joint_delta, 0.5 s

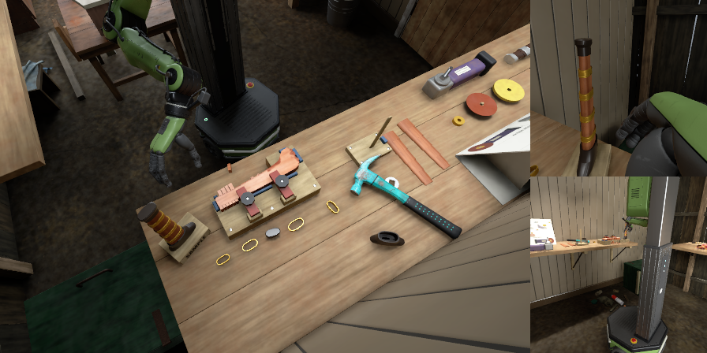R joints 7 52 92 -72 108, 521 -591 978, 55 -18 -82, -6 -98 18, 73, tips 15 3 124, 21 92 125, 4 90 125, -12 87 121. Torso joints 753. Base. Camera 896 -673 1623, -30 31 -90, 72 70 -1

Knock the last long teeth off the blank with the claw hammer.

R500500500500500523t500485499i503514499m503516500r502453445 B500500500
